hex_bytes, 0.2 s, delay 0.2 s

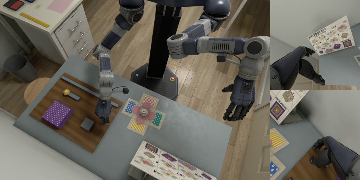R -139 931 286, -1 100 -6, -17 -7 -98, 28, tips 15 25 124, 24 69 125, 6 68 125, -10 40 66, -21 39 60. L 363 639 251, 0 100 0, 14 0 99, 96, tips 15 12 123, 21 -106 124, 4 -106 125, -13 -107 122, -28 -104 102. Base. Camera 1020, 1 90 44, 100 -1 0

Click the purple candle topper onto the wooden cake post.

7768268627FD7F87C4B588008008008008008008008008008008008008008008008048017FF800800800000800800800800800800800800800800800800800800800800800800
